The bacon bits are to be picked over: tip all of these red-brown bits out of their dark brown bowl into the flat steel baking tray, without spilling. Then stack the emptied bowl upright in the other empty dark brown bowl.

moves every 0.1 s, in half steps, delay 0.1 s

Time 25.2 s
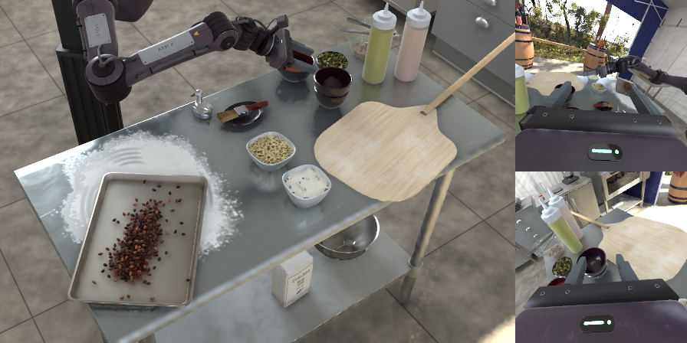C545 R541738597586548516509518402055e415719549 L512706676513507401403479486110e452747773

done
